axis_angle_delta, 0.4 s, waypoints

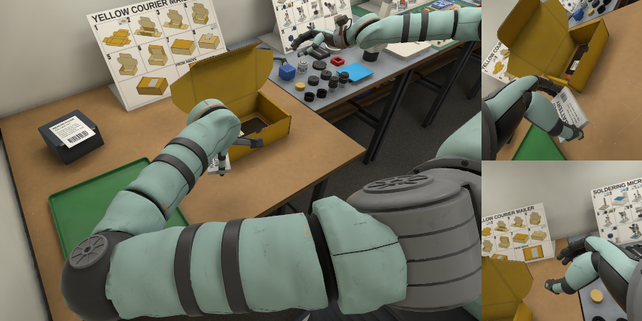R 659 -246 186, 37 76 -53, 90 -44 0, 40, tips 12 13 104, 18 65 106, 3 66 105. L 483 172 120, -1 0 -100, -88 47 1, 71, tips 12 1 104, 18 -82 105, 3 -83 105. Base. Camera 49 453 647, 55 -43 -72, -62 -79 0

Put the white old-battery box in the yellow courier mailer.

right position: 0.0 -0.1 0.0; rotation: 0.60 -0.70 0.39 0.1; gripper: 3.9; thumb: 0.0 0.0 0.0; index: 0.0 0.0 0.0; middle: 0.0 -0.1 0.0
left position: 7.1 -12.9 -0.1; rotation: 0.00 -0.04 1.00 13.8; gripper: 5.6; thumb: 0.2 -1.9 0.0; index: -0.1 1.3 0.1; middle: 0.0 0.7 0.0
base: 0.0 0.0 0.0
